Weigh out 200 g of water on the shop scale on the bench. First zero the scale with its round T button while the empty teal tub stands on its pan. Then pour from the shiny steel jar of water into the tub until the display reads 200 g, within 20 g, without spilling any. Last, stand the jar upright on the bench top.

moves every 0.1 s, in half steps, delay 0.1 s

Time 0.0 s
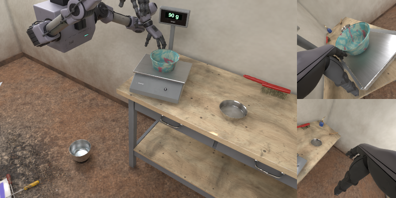C540 R489581480500600500583500444096t515488623i526605624m505606625r484606622l460602603e431597521 L518687603501600500418500557096t515512623i526395624m505394625r484394622l460398603e492685683

hold
E501490
E502469
E503447
E503440
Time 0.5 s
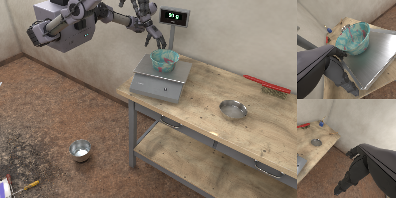C540 R489581480500600500583500444096t515488623i526605624m505606625r484606622l460602603e431597521 L518687603501600500418500557096t515512623i526395624m505394625r484394622l460398603e492685683

E502454
hold
hold
hold
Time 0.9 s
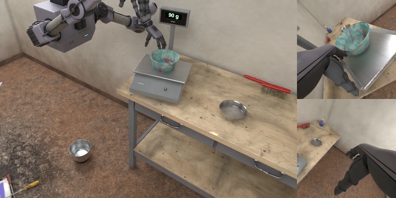C540 R489581480500600500583500444096t515488623i526605624m505606625r484606622l460602603e431597521 L518687603501600500418501557096t515512623i526395624m505394625r484394622l460398603e492685683

hold
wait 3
Rt514509502i501506498m500502500
Rt545536498i502518491m500514497r499507498l500502499
Rt558565481i503527484m500523494r498516493l499504497
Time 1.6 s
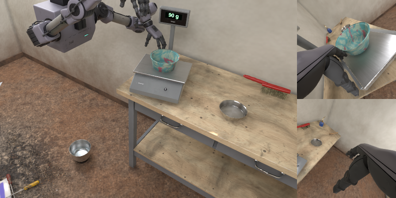C540 R489581480500600500583500444096t525493625i526608623m505608625r484607622l460602603e431597521 L518687603501600500418501557096t515512623i526395624m505394625r484394622l460398603e492685683

Rt539584461i503529477m500534485r497530483l497511492
Rt500579454i502518484m500528484l496518484
Rt479551470i501510490m500520484r498519485l497514487
Rt480523488r499509491
